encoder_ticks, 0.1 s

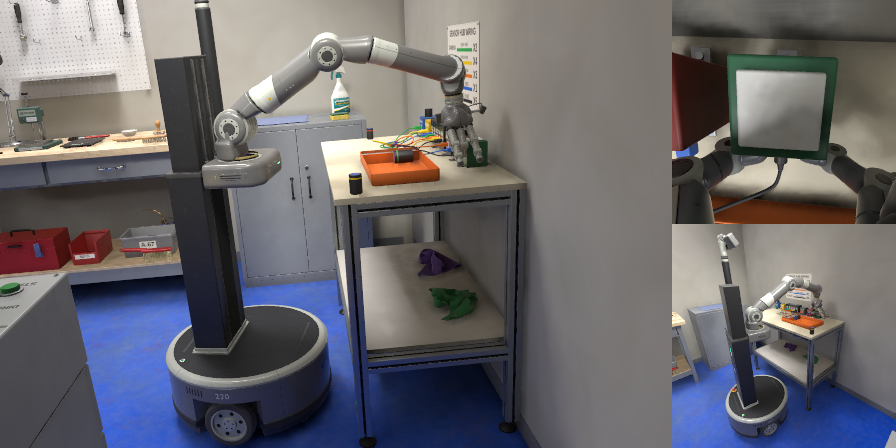R joints 2 51 17 59 -32 77 68, 790 96 898, 10 8 -99, 20 -98 -6, 28, tips 0 -28 158, 30 126 156, 0 23 160, -30 126 156. Torso joints 661. Base. Camera 693 -1805 1274, -17 94 -30, 99 15 -8
2076,2630,2242,2718,1680,2926,2825,28,0,-28,158,30,126,156,0,23,160,-30,126,156,661,0,0,2048

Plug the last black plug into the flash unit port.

2076,2630,2242,2718,1680,2926,2825,32,0,-29,158,30,124,157,0,27,160,-30,125,156,661,0,0,2048
